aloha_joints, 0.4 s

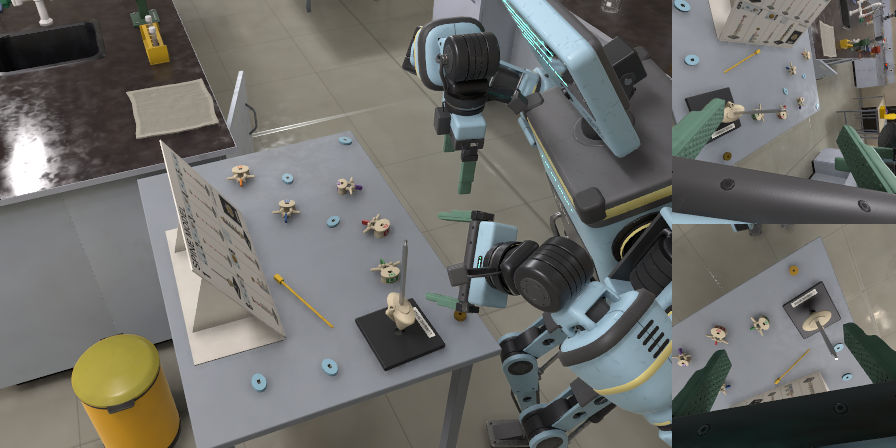R joints 138 4 -65 88 115 -115 95, 365 27 377, 0 0 -100, 0 100 0, 110. L joints 132 80 -72 121 -58 60 46, 437 247 379, 46 -71 -53, -23 -67 70, 110. Torso joints 421. Base. Camera 633 898 1057, -5 -74 -67, -100 8 -2
[2.311, 1.391, -1.261, 2.114, -1.009, 1.050, 0.805, 1.00, 2.411, 0.068, -1.141, 1.541, 2.003, -2.004, 1.661, 1.00, 0.421, 0.000, 0.000, 0.000]

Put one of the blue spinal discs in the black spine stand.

[2.457, 1.340, -1.409, 2.136, -1.304, 1.284, 0.938, 1.00, 2.410, 0.068, -1.141, 1.542, 2.003, -2.004, 1.662, 1.00, 0.421, 0.000, 0.000, 0.000]
